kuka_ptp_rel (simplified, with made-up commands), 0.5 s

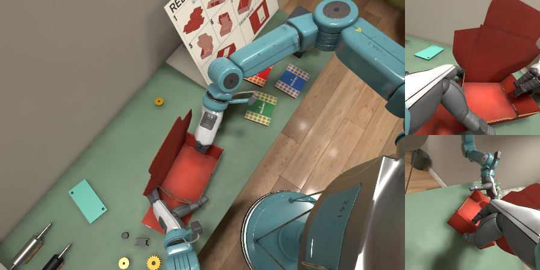R joints 87 43 -88 97 109 -49 -47, 499 -92 37, 1 11 -99, 3 99 11, 10, tips 15 29 124, 15 66 126, 6 43 74. L joints 40 40 -46 115 44 -48 81, 509 53 35, -5 -81 -59, -98 -7 17, 96, tips 17 26 115, 21 -118 116, 4 -119 117. Torso joints 221. Base. Camera 417 109 770, 13 -29 -95, -91 -42 0

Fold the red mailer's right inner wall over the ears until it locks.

R: PTP_REL {A1 -0.73, A2 0.69, A3 0.80, A4 0.00, A5 1.18, A6 0.11, A7 -1.40}
R: GRIP(5.1)
R: SET_thumb({thumb_x -0.1, thumb_y 5.3, thumb_z 0.0})
L: PTP_REL {A1 -0.04, A2 0.00, A3 -0.01, A4 -0.09, A5 0.02, A6 0.10, A7 -0.07}
L: SET_thumb({thumb_x 0.3, thumb_y -1.0, thumb_z 0.4})
L: SET_index({index_x 0.0, index_y 1.1, index_z 0.7})
L: SET_middle({middle_x 0.0, middle_y 1.9, middle_z 1.0})
